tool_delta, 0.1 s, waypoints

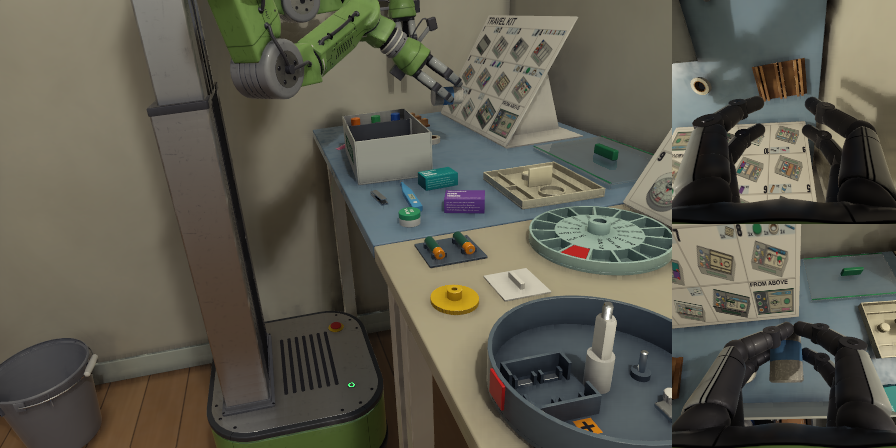R 236 203 1120, 74 67 6, 8 0 -100, 0, tips 18 3 142, 18 18 143, -18 27 146, -18 -22 146. L 172 153 1427, 0 100 -1, -7 1 100, 45, tips 19 30 147, 18 -30 146, -18 -31 146, -18 31 147. Base. Camera 1147, -4 41 91, 99 11 0

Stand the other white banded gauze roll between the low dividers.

R500500500t500501500i500499500m500482495r500516494 L500499499500500500499t500499500i500500500m500500500r500500500 B484492500
